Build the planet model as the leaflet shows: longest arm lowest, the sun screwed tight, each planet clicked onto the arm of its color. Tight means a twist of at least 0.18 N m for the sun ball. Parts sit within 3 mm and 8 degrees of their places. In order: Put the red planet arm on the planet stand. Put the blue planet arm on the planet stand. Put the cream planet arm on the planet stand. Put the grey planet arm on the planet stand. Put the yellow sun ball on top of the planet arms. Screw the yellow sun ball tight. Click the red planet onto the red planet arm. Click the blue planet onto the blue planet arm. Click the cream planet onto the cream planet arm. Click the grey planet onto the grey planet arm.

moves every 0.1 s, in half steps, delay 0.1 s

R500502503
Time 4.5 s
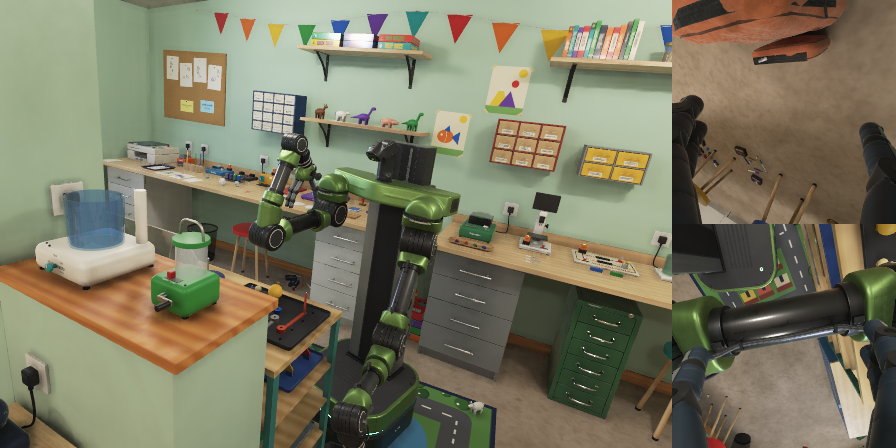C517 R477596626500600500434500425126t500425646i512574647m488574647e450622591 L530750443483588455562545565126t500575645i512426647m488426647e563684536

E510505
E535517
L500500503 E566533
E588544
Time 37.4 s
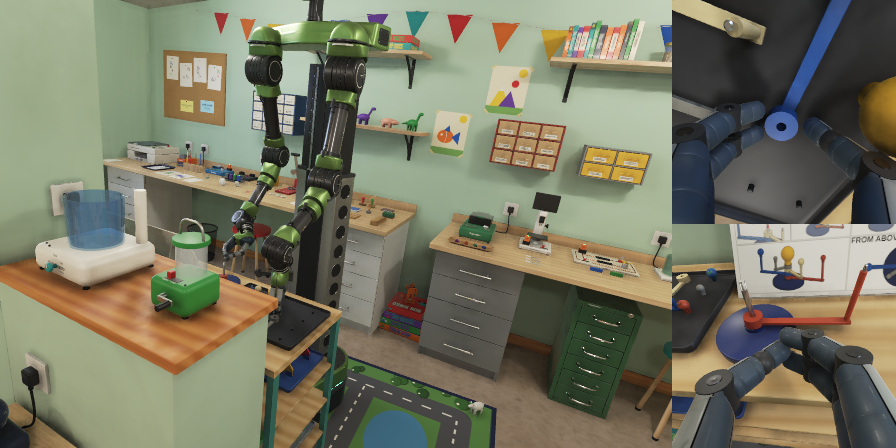C517 R410656613469537413406500533000t500497644i512505646m488505646e435567714 L469667544500600496513504599032t500525646i512476646m488476646e497570598

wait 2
Lt500492500i500507500m500507500
Lt500489500i500511500m500511500
Lt500494500i500504500m500505500
Lt500497499i500502500m500502500
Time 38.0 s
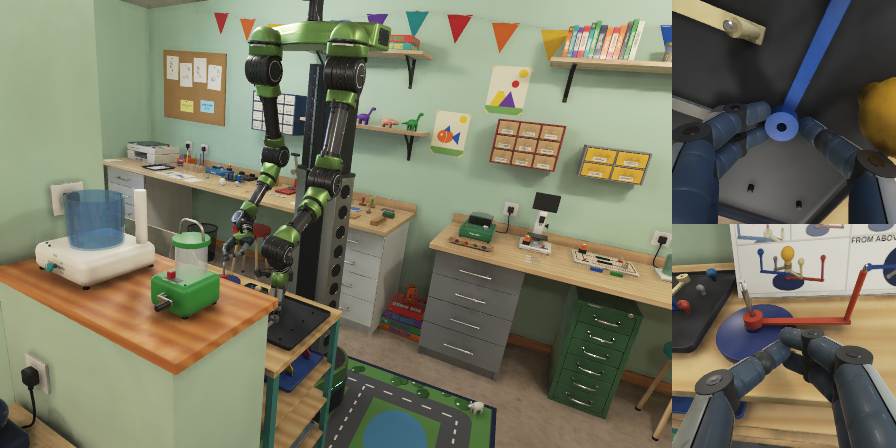C517 R410656613469537412406500533000t500497644i512505646m488505646e435567714 L469667544500600496513504599021t500519646i512482646m488481647e497570597

Lt500494497i500504498m500504498
Lt500491496i500507497m500507497
L500492500
L500474500t500491497i500507498m500508498
L492446507495512503500
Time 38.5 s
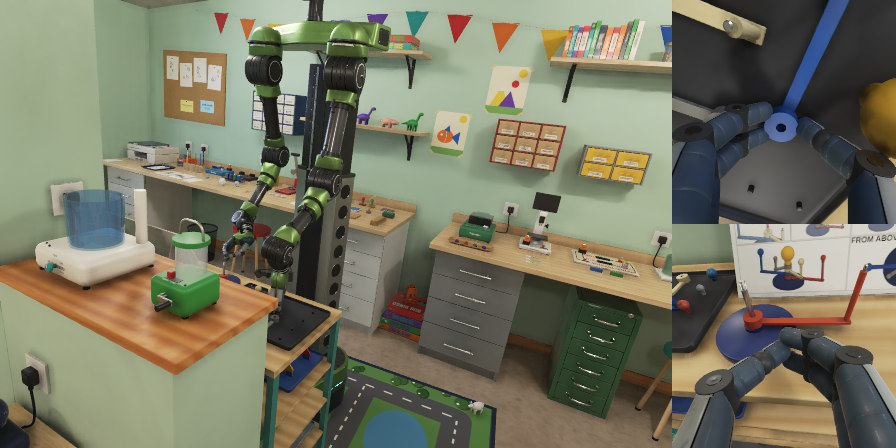C517 R410656613469537413406500533000t500497644i512505646m488505646e435567714 L469668544500600496513504599019t500518644i512482646m488482646e497570598

L480418518484532509500
L466410530476556511500
L453422542474576510500
L444444547475590505500
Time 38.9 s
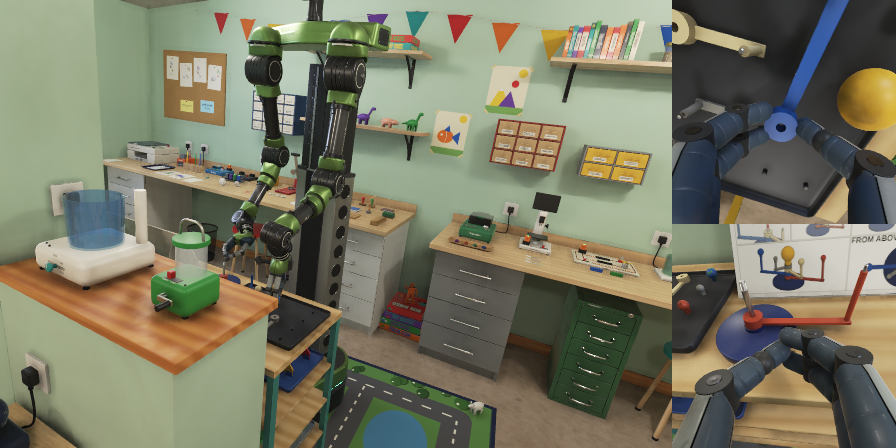C517 R410656613469537413406500533000t500497644i512505646m488505646e435567714 L466656545495599489527512596019t500518644i512482646m488482646e501571608

L438464548483598498500
L436474545488600495500
L436480545493598492500
L436480545494598490500
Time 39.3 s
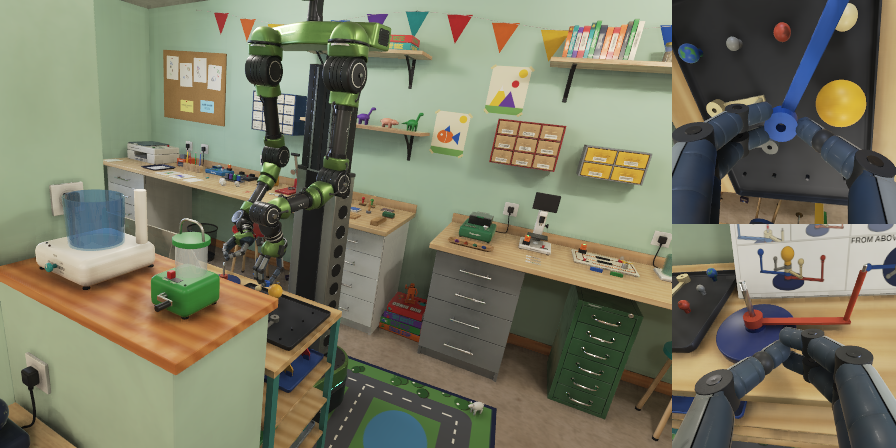C517 R410656614469537412406500533000t500497644i512505646m488505646e435567714 L456648553486598483572522566019t500518644i512482646m488482646e505572615

L436480545496598489500
L436480545501598486500
L436480545505598481500
L436480545509598479500
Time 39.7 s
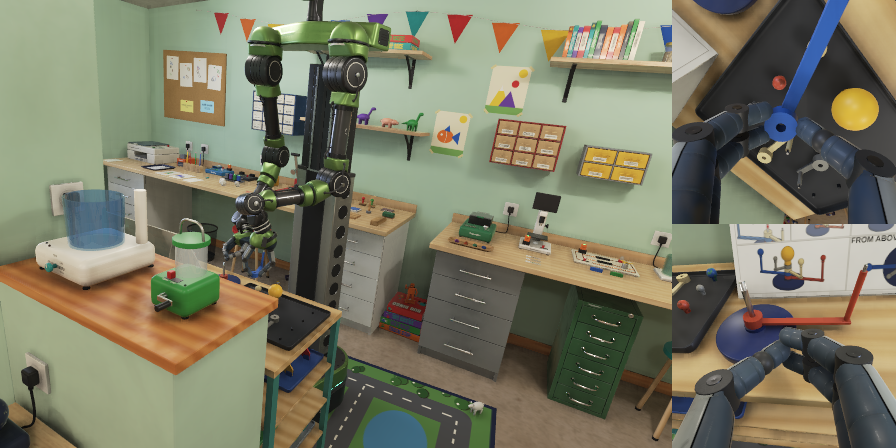C517 R410656613469537413406500533000t500497644i512505646m488505646e435567714 L445644560485598489597517515019t500518644i512482646m488482646e504572615

L435480543509598479500
L435478543509598483500
L436480545506598490500
L437480547503598496500
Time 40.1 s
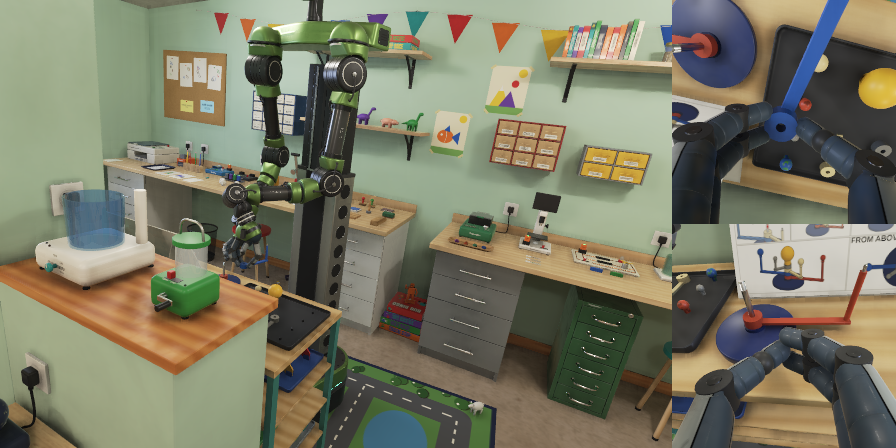C517 R410656613469537413406500533000t500497644i512505646m488505646e435567714 L434641568494600500592506460019t500518644i512482646m488482646e498571612

L437478547500598500500
L437478547498600501500
L437478547498600501500
L438484546501596502500
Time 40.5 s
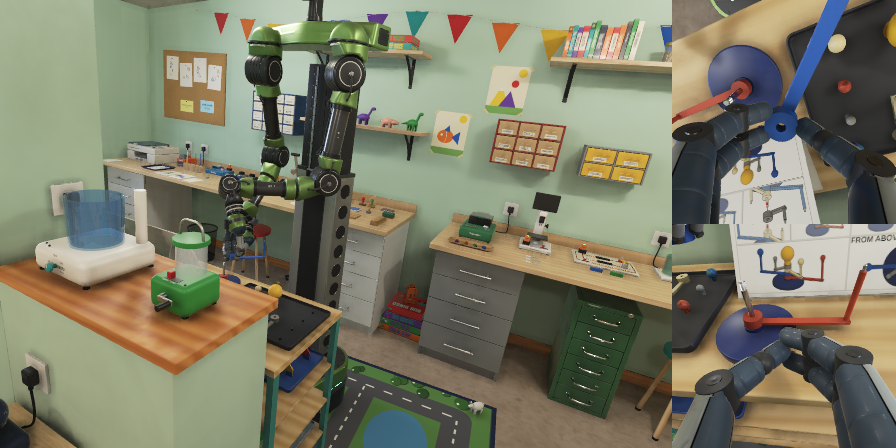C517 R410656613469537413406500533000t500497644i512505646m488505646e435567714 L423637575498600504555504417019t500518644i512482646m488482646e497571613

L442490544501592502500
L451506536501578502500
L466524526499556503500
L481532515499532503500
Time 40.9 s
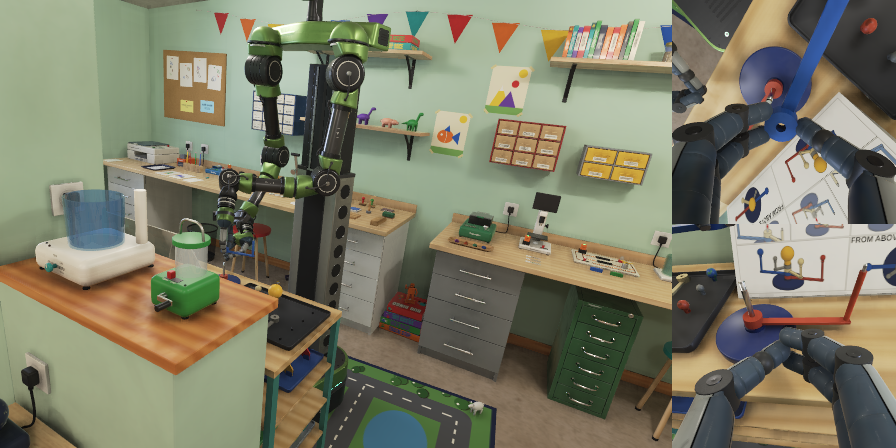C517 R410656613469537413406500533000t500497644i512505646m488505646e435567714 L413635583500600505504505400019t500518644i512482646m488482646e497571614

L492524507t500492498i500508498m500508497
L497512504
hold
L503502501500500500500
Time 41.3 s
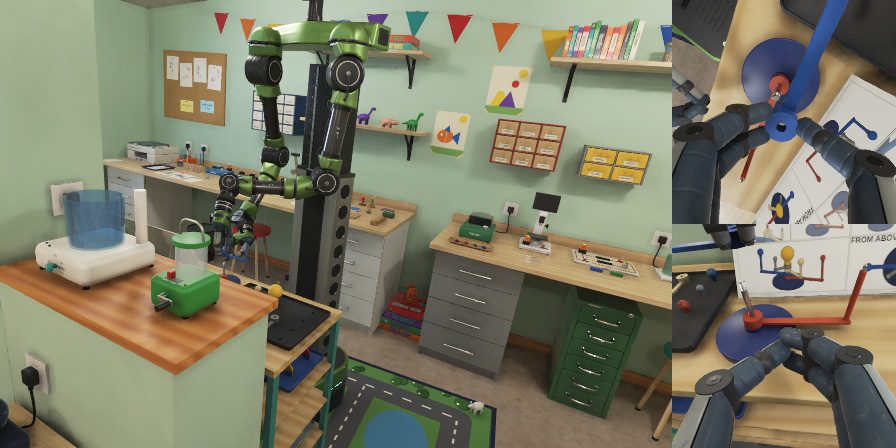C517 R410656613469537413406500533000t500497644i512505646m488505646e435567714 L410639584500600504490504401019t500518645i512483646m488482646e496571614

hold
hold
L507516508498500497500
L512530514497500495500
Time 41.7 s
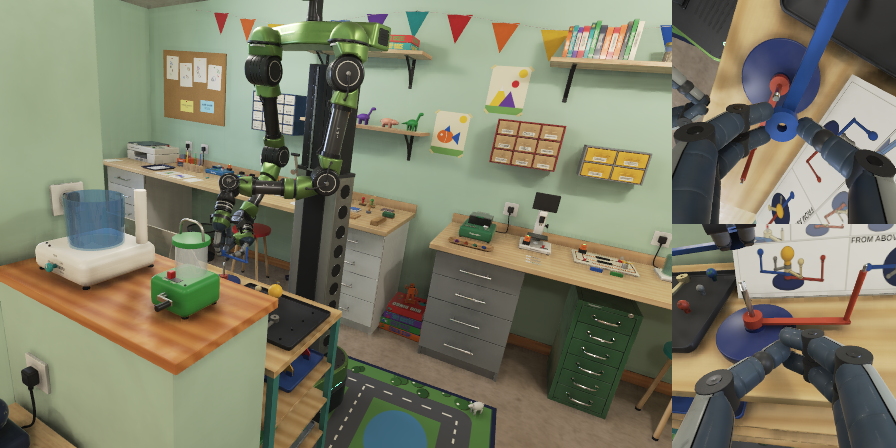C517 R410656613469537412406500533000t500497644i512505646m488505646e435567714 L411639584500600504490504401019t500519645i512483646m488482646e496571614

L513540516497500495500
L511542512498500497500
L507536508
L504530503
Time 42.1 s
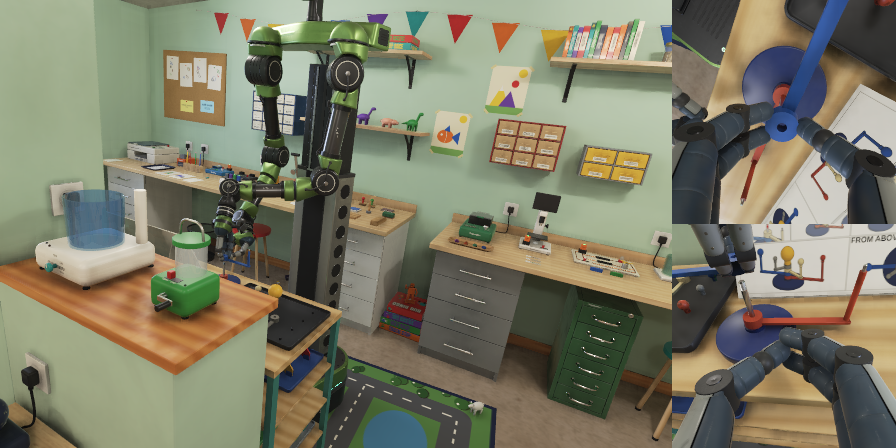C517 R410656613469537413406500533000t500497644i512505646m488505646e435567714 L412645587503600503490503401019t500519645i512483646m488482646e496571614

L501526502
L502532499
L503548501
L503564501
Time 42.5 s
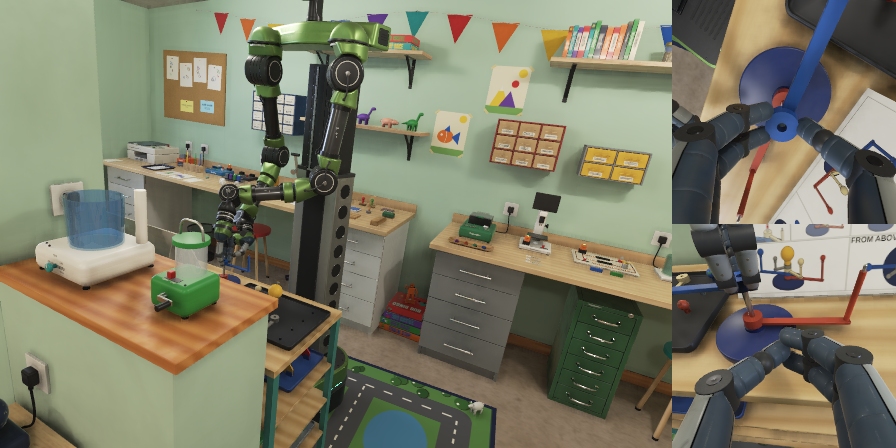C517 R410656613469537413406500533000t500497644i512505646m488505646e435567714 L412650587503600503490503401019t500519645i512483646m488482646e495571614

L501564502
L501550502
L503530501
L503514501
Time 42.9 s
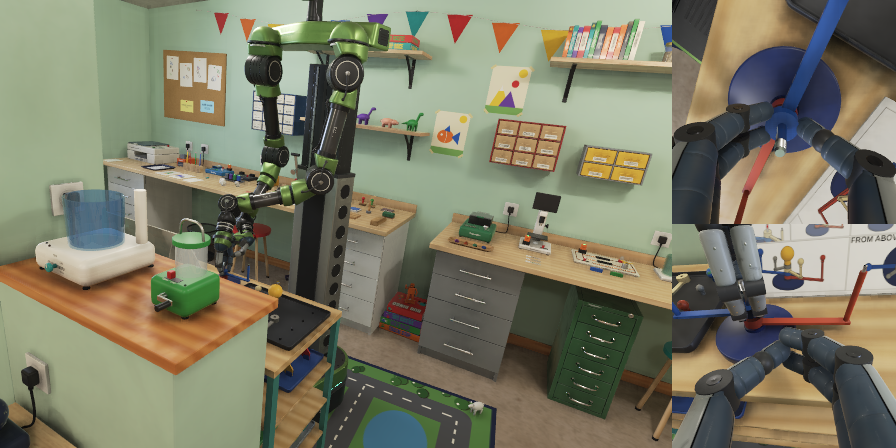C517 R410656613469537413406500533000t500497644i512505646m488505646e435567714 L412659587504600503490503401019t500519645i512483646m488482646e492571613

hold
hold
Lt500493498i500505498m500505498
Lt500498499i500502499m500502499
Lt500501500i500499500m500499500
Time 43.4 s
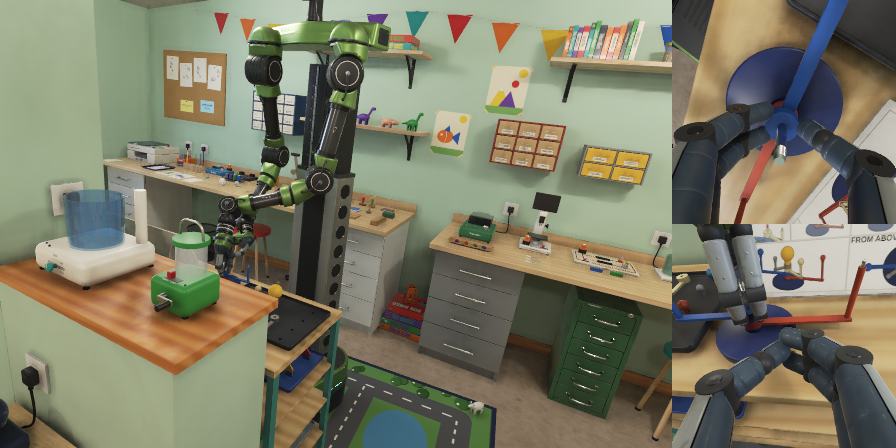C517 R410656613469537412406500533000t500497644i512505646m488505646e435567714 L413660587503600503490503401019t500519645i512483646m488482646e491571613

Lt500502500i500498500m500498500
Lt500503500i500497500m500497500
Lt500504500i500496500m500496500
hold
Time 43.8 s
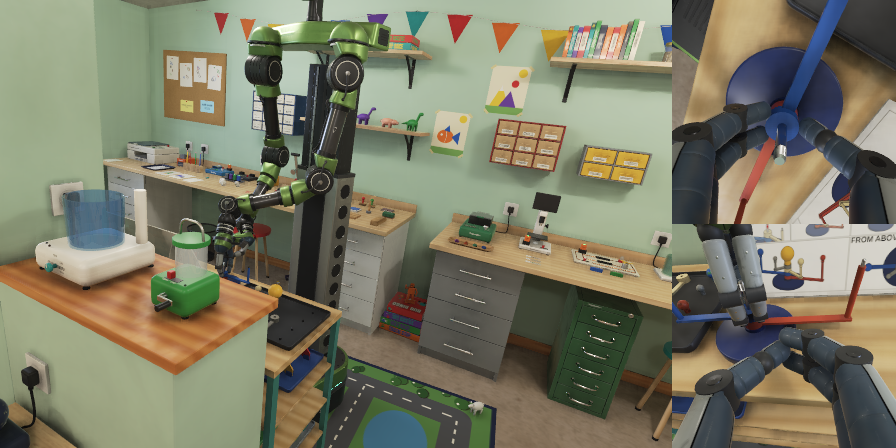C517 R410656613469537412406500533000t500497644i512505646m488505646e435567714 L413660587503600503490503401024t500521645i512480646m488480646e491571613

Lt500503500i500496500m500497500
hold
hold
L500498500
L500482500
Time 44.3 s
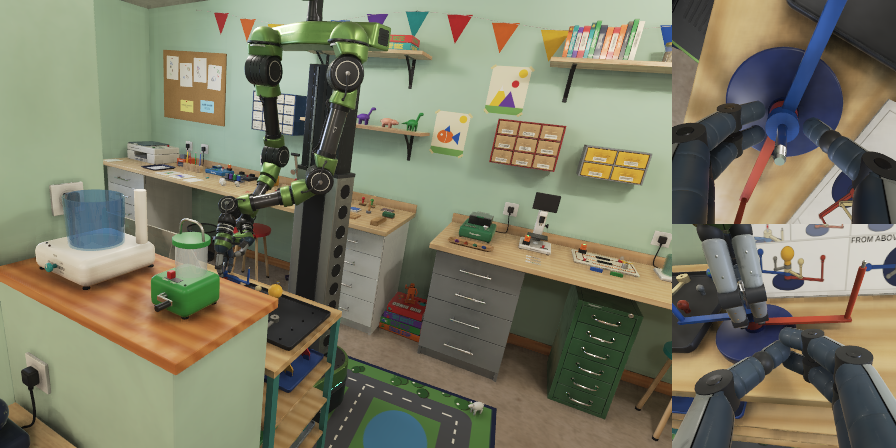C517 R410656613469537412406500533000t500497644i512505646m488505646e435567714 L413660587503600503490503401031t500525645i512476646m488476646e491571613

L502458499
L503424498500496500500
L506398494500486500500m500499500
L512404480500460500500
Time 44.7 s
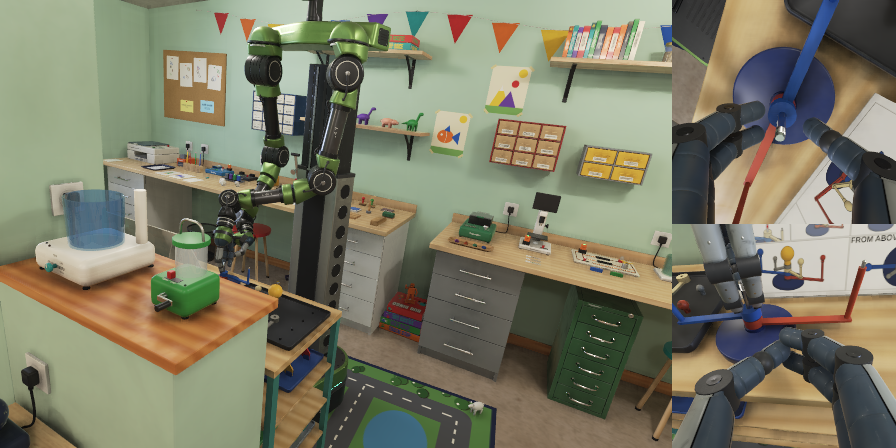C517 R410656613469537412406500533000t500497644i512505646m488505646e435567714 L413652586503600503491503400032t500525645i512476646m488476646e494571614

L520430466500432500500
L525464454502412499500
L525488450502404499500
L524502448501402497500
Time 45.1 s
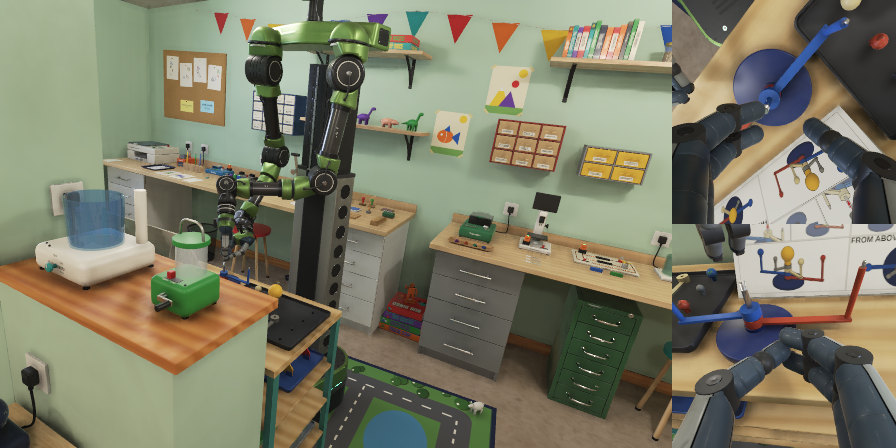C517 R410656613469537412406500533000t500497644i512505646m488505646e435567714 L416640581501600504529504404032t500525645i512476646m488476646e494571613

L525508447499400498500
L526510449497400502500
L529512449497402506500
L527512450496402514500
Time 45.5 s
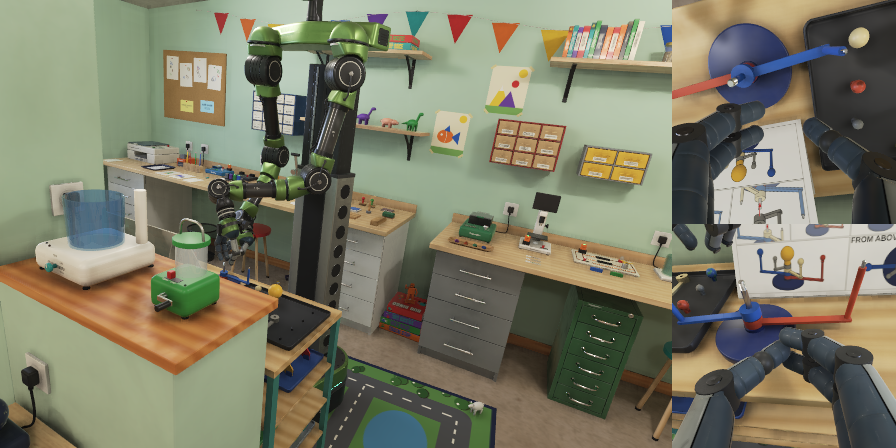C517 R410656613469537413406500533000t500497644i512505646m488505646e435567714 L419641573499600504572504430032t500525645i512476646m488476646e488570610

L529512449495402519500
L529512449494402522500
L528512452495402524500
L528512452497402523500
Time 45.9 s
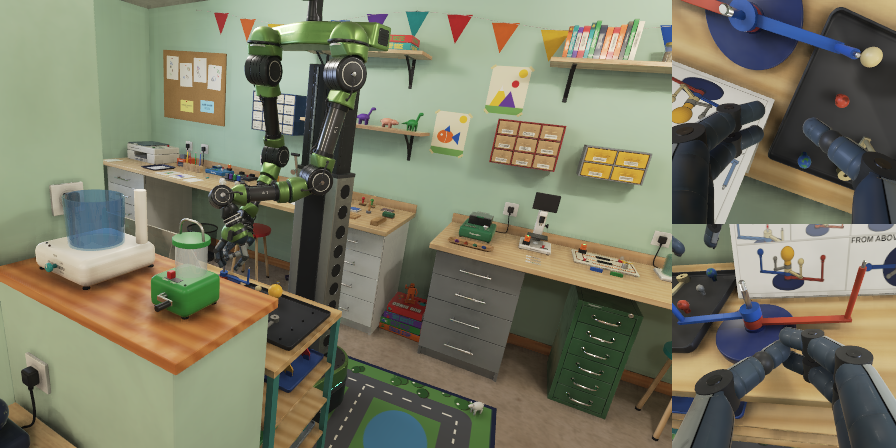C517 R410656613469537412406500533000t500497644i512505646m488505646e435567714 L424643563487599496598513487032t500525645i512476646m488476646e488570607

L527510450500402521500
L526510449505404518500
L525512450510404513500
L525512450514404508500
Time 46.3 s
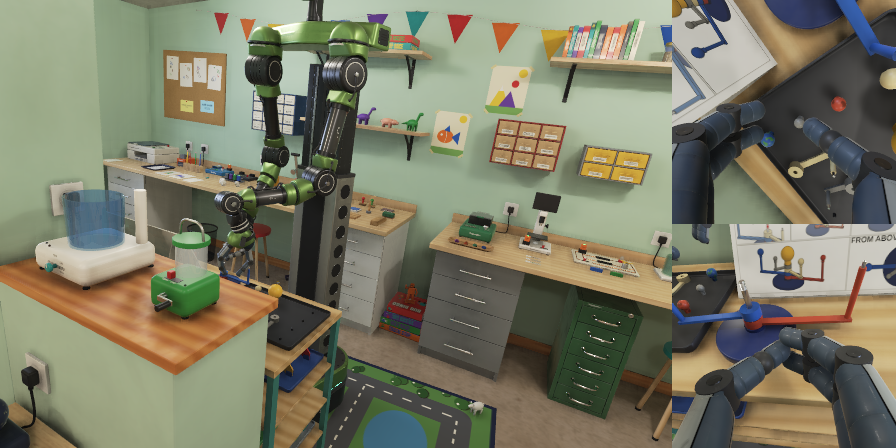C517 R410656613469537412406500533000t500497644i512505646m488505646e435567714 L428645555480597487588524542032t500525645i512476646m488476646e491570606

L525512450517404502500
L525510450520402498500
L525510450522402495500
L524510448522402490500
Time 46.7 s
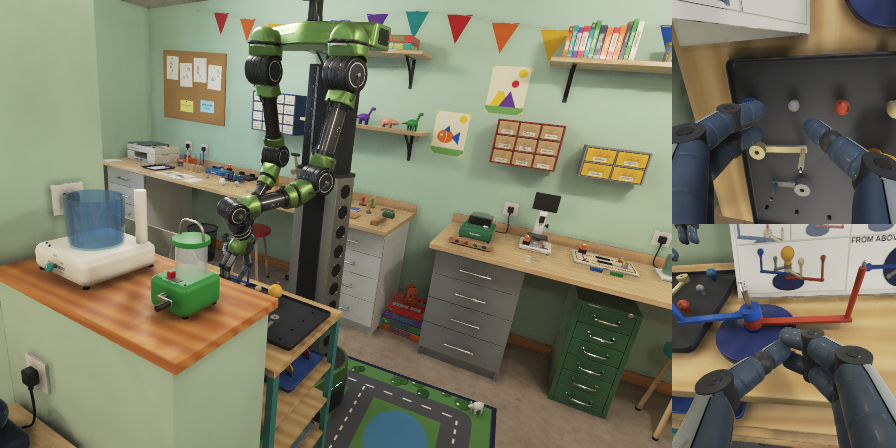C517 R410656613469537413406500533000t500497644i512505646m488505646e435567714 L432647546486598487551519584032t500525645i512476646m488475646e489569600

L524510448521402488500
L524512448517402490500
L525512450514402492500
L525510450509402495500
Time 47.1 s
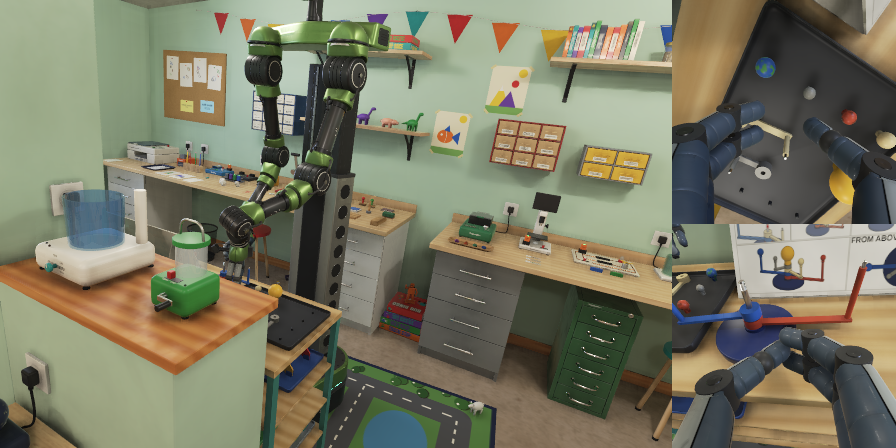C517 R410656613469537413406500533000t500497644i512505646m488505646e435567714 L436648537498600494497506600032t500525645i512476646m488475646e486567591

L525510450503402498500
L526510451500402500500
L526514451500404500500
L524518452500406500500
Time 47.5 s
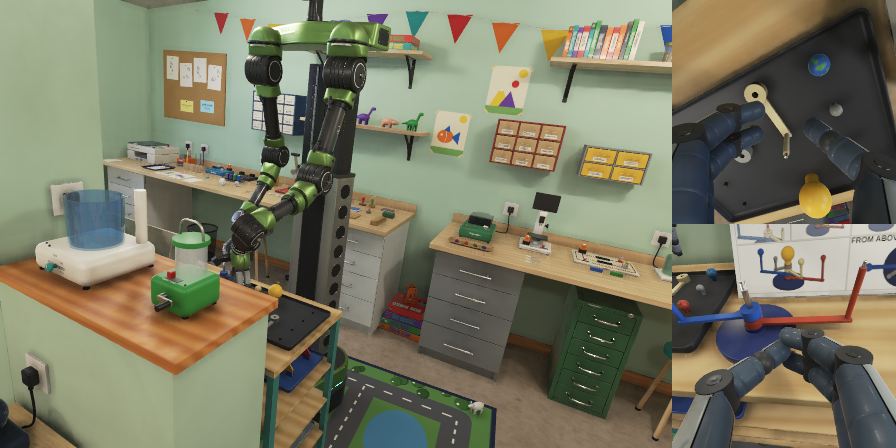C517 R410656613469537413406500533000t500497644i512505646m488505646e435567714 L440650529502600497443504582032t500525645i512476646m488475646e488566587

L521526456500414500500
L516538468497432499500
L512544480497456499500
L508534489498476501500
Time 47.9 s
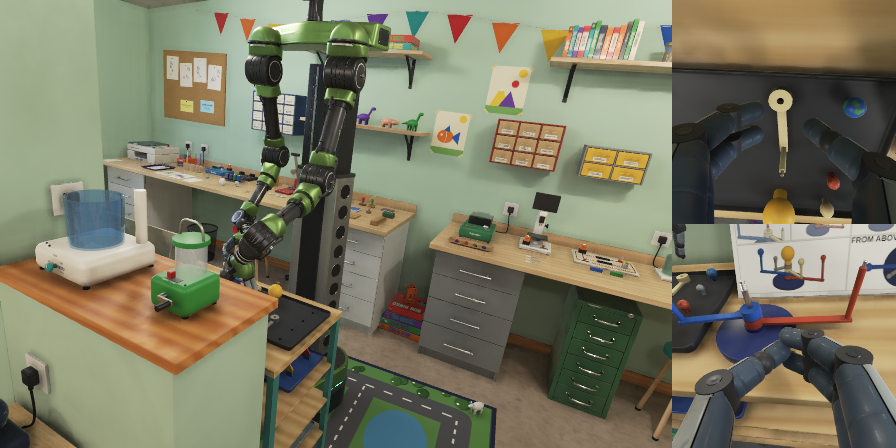C517 R410656613469537413406500533000t500497644i512505646m488505646e435567714 L443655522504600498412504547032t500525645i512476646m488475646e491566587

hold
hold
hold
hold
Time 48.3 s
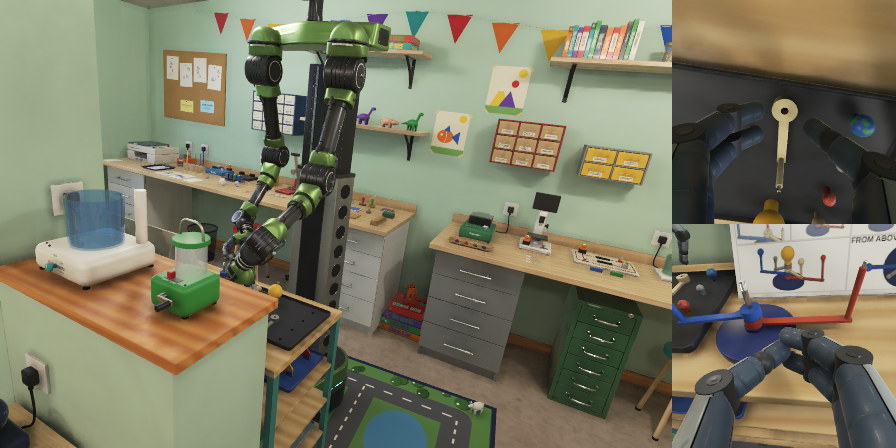C517 R410656613469537413406500533000t500497644i512505646m488505646e435567714 L444658521504600498409504541032t500525645i512476646m488475646e491566586

hold
hold
L500512504
L500526504
L498538505500502500500
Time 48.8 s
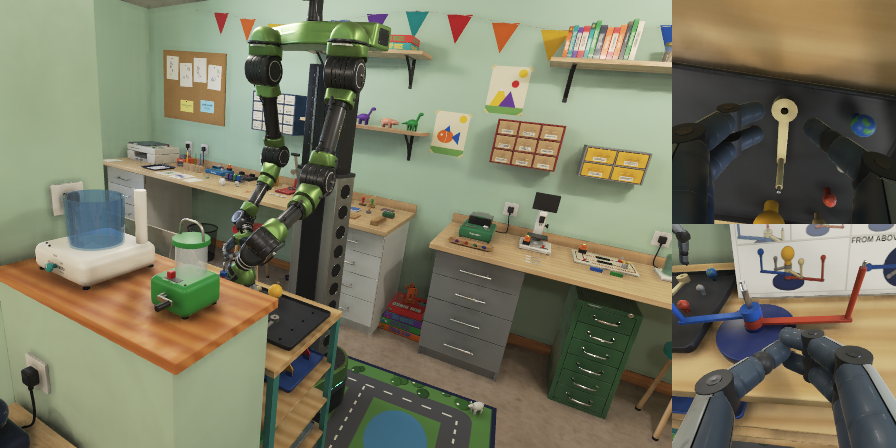C517 R410656613469537413406500533000t500497644i512505646m488505646e435567714 L444659521504600498409504541032t500525645i512476646m488475646e491566586

L500544504
L499542503
L501536502
L500524500
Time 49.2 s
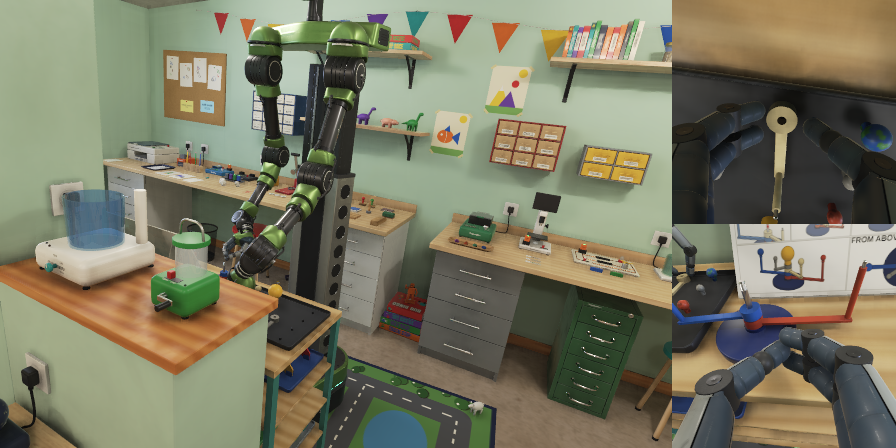C517 R410656613469537413406500533000t500497644i512505646m488505646e435567714 L444666522504600499409504542032t500525645i512476646m488475646e489564582

L501512502
hold
hold
Lt500497500i500503500m500503500
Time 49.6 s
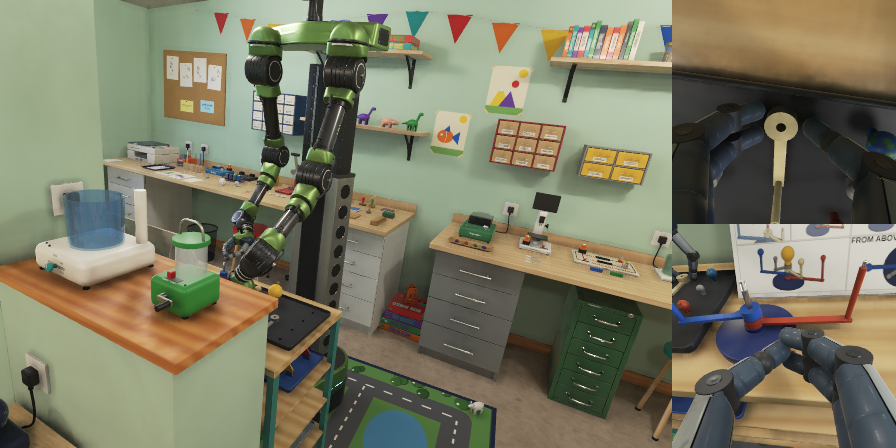C517 R410656613469537413406500533000t500497644i512505646m488505646e435567714 L444668522504600498409504542032t500525645i512476646m488475646e488563580

Lt500489500i500511500m500511500
hold
Lt500499500i500501500m500500501
Lt500497498i500501499m500501499
Lt500493496i500505497m500504497
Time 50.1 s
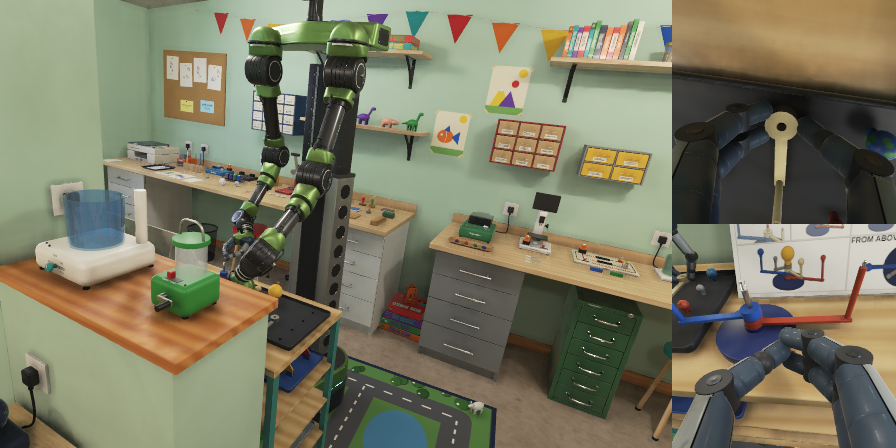C517 R410656613469537413406500533000t500497644i512505646m488505646e435567714 L444667522504600498409504542021t500519646i512482647m488481647e488563580

L500500500t500491496i500507497m500507497
L500482500t500492497
L499458503500506500500t500492498i500507498m500508498
L494434515500528500500
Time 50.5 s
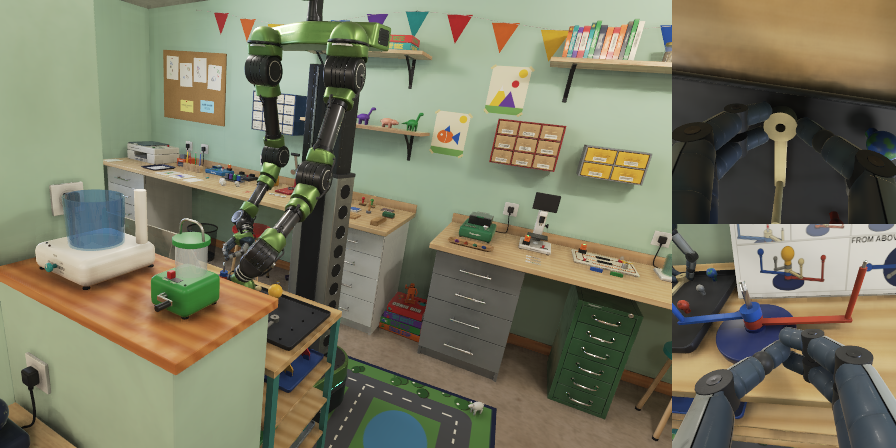C517 R410656613469537413406500533000t500497644i512505646m488505646e435567714 L444667521504600498409504542019t500518644i512481646m488481646e488563580

L490418526499554498500
L485426538499578498500
L482442542499592498500
L481462545502598499500
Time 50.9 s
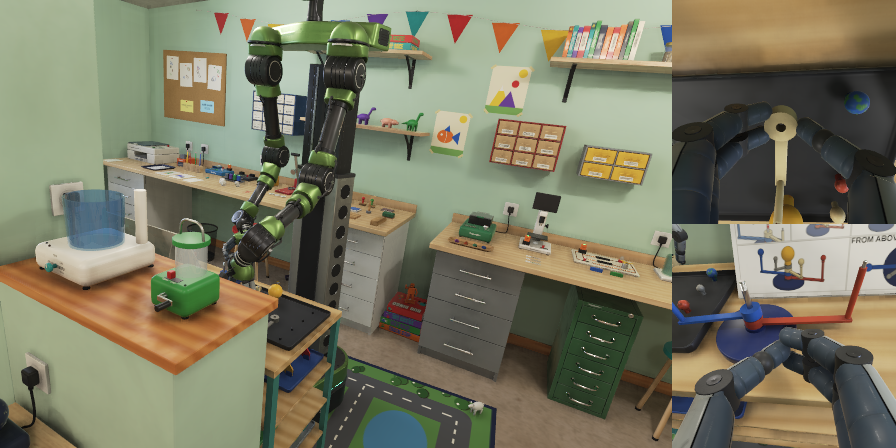C517 R410656613469537413406500533000t500497644i512505646m488505646e435567714 L442655525503600497422505563019t500518645i512482646m488481646e490566587

L480474543500602500500
L479482544498602501500
L480486546495602503500
L481488547490600506500
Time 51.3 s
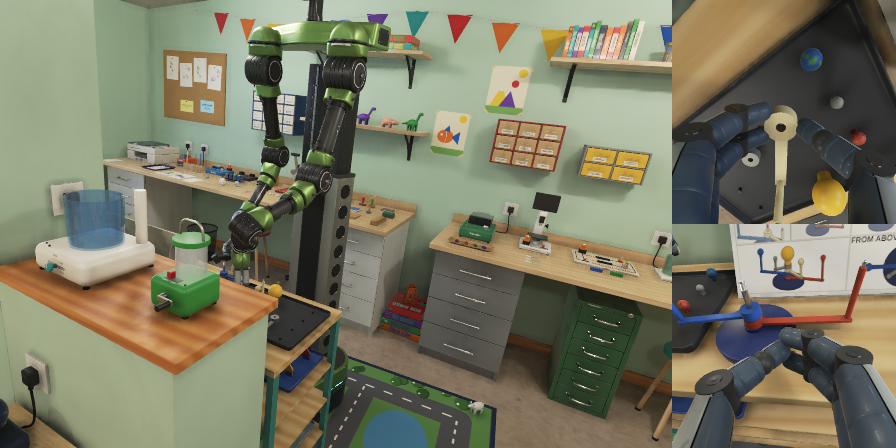C517 R410656613469537413406500533000t500497644i512505646m488505646e435567714 L439649532501600494469506595019t500518645i512482646m488481646e487566588

L483488548483600507500
L483488548479600507500
L483488548476602506500
L481488547477600504500
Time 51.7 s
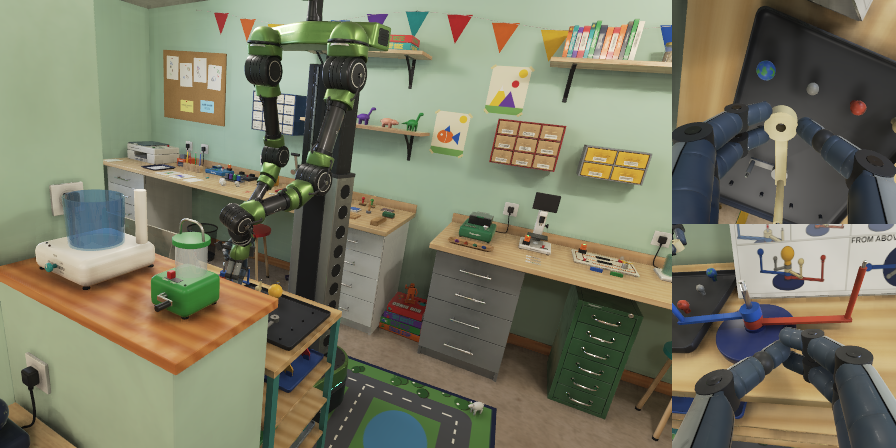C517 R410656613469537413406500533000t500497644i512505646m488505646e435567714 L435647539492599488527514595019t500518645i512482646m488481646e488568594

L480488546479600500500
L480488546482600496500
L481490545485600490500
L481490545491600484500
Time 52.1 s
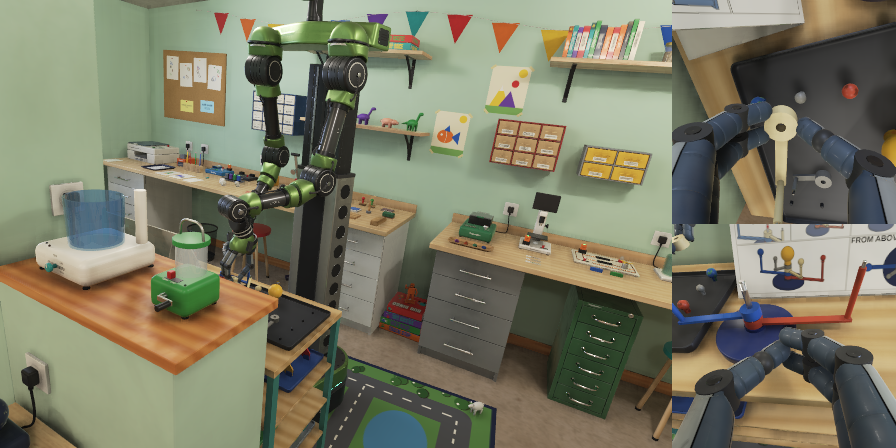C517 R410656613469537413406500533000t500497644i512505646m488505646e435567714 L432645546483597483569524568019t500518645i512482646m488481646e491570603

L479488544499600478500
L478488542502600476500
L478488542506600474500
L479488544508600477500
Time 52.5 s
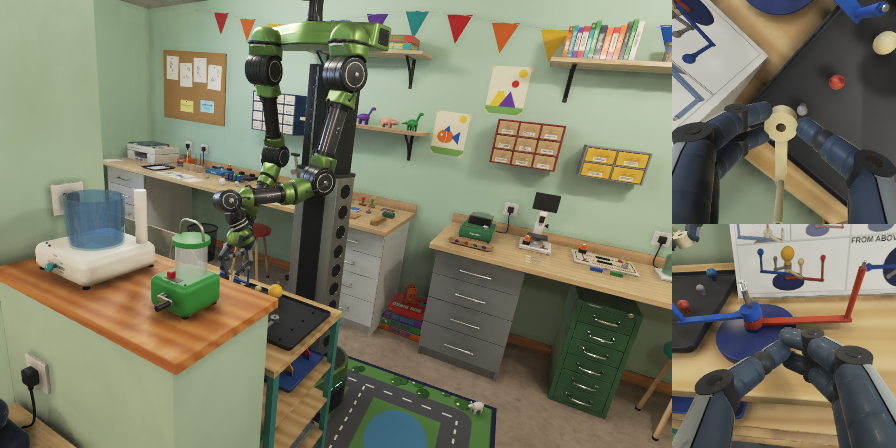C517 R410656613469537413406500533000t500497644i512505646m488505646e435567714 L428642554484598491598516509019t500518645i512482646m488481646e490570605

L479488544509600479500
L479488544506600485500
L481488545502602492500
L481488545501602497500
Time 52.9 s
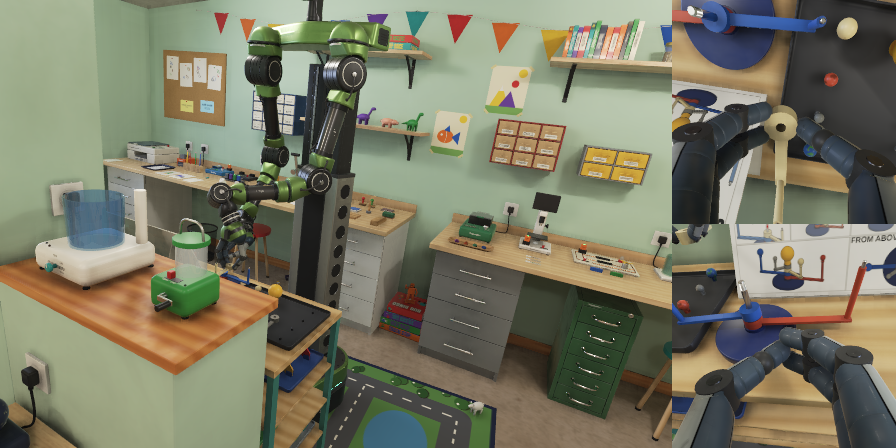C517 R410656613469537413406500533000t500497644i512505646m488505646e435567714 L425641560494600501591506460019t500518645i512482646m488481646e488570607

L481488545500602500500
L481488545500600500500
L481488545498600501500
L481488545498600501500
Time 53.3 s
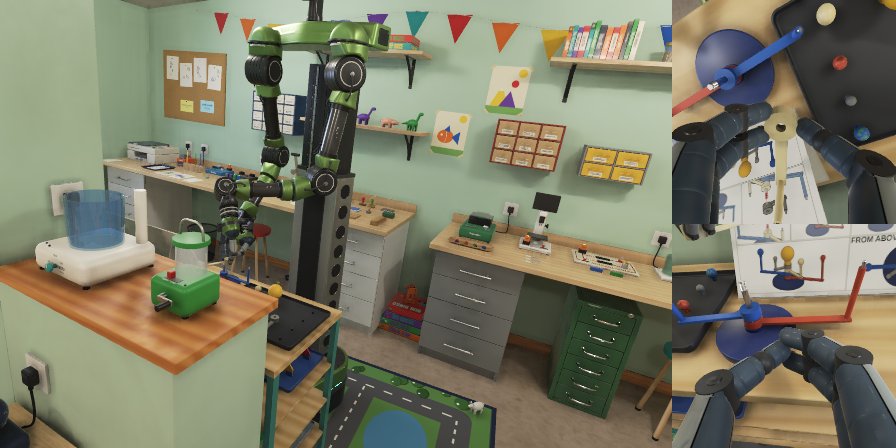C517 R410656613469537412406500533000t500497644i512505646m488505646e435567714 L421638569498600504547505412019t500518645i512482646m488481646e494571611

L481490545499602503500
L479488544501602502500
L480488543501602502500
L481488545500600500500
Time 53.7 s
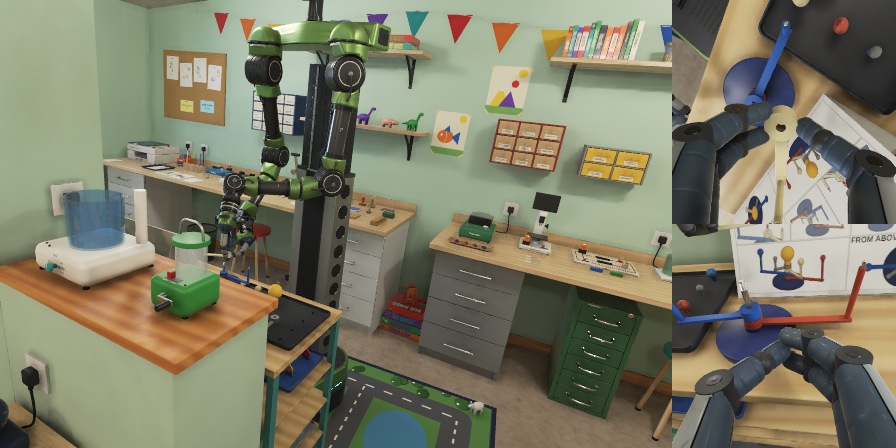C517 R410656613469537412406500533000t500497644i512505646m488505646e435567714 L417636576501600504490504401019t500518645i512482646m488481646e501572614

L481490545499600503500
L480498543499596503500
L482506538501590502500
L487522530500570500500
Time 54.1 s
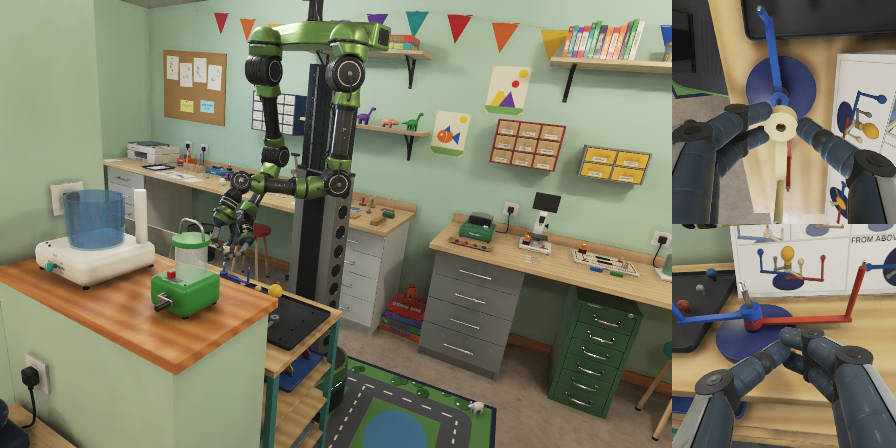C517 R410656613469537412406500533000t500497644i512505646m488505646e435567714 L414634583503600503437505423019t500518645i512482646m488481646e507572616

L491532521501550502500
L495530512501526502500
L498518505501512502500
hold
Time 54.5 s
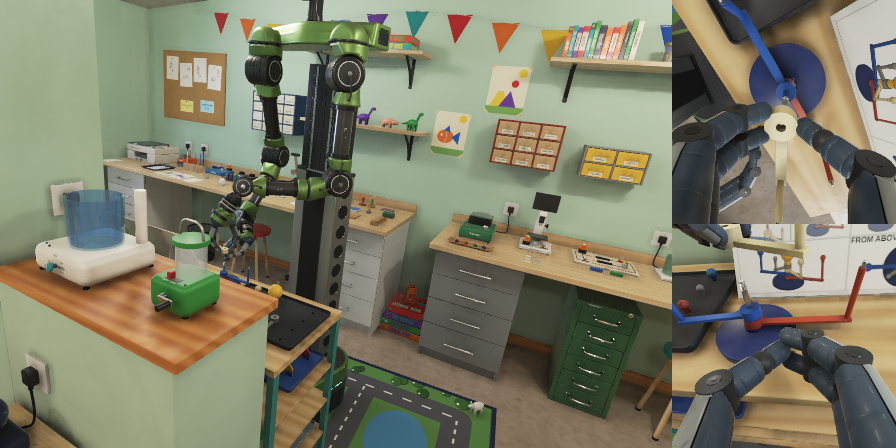C517 R410656613469537413406500533000t500497644i512505646m488505646e435567714 L412638588504600502415505448019t500518645i512482646m488481646e508572616

hold
hold
hold
L503520496501500502500
L503536494504500503500
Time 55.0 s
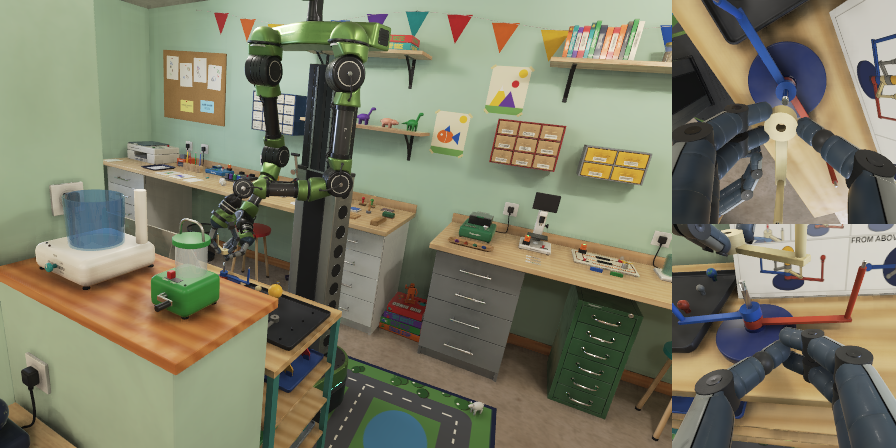C517 R410656613469537412406500533000t500497644i512505646m488505646e435567714 L412639588504600502414504450019t500518645i512482646m488481646e508572616

L505546493505500504500
L503542496
L502534499
L501530502
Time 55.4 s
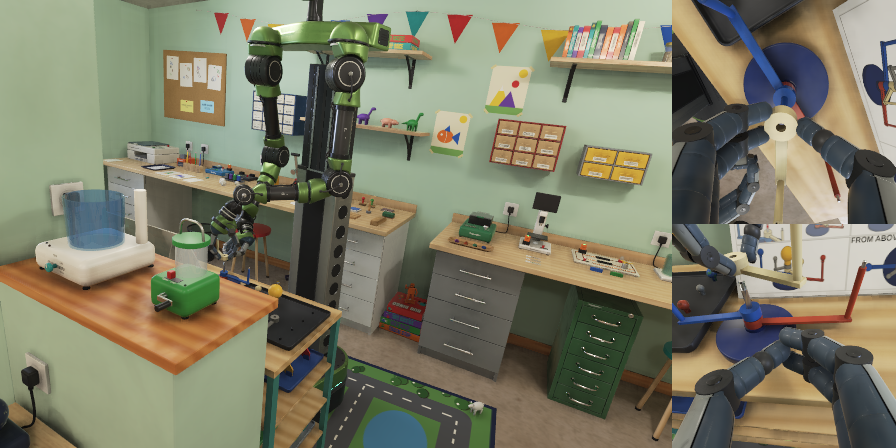C517 R410656613469537413406500533000t500497644i512505646m488505646e435567714 L412645587502600504414504450019t500518645i512482646m488481646e508572616

L503536501
L503548501
L503552501
L503548501
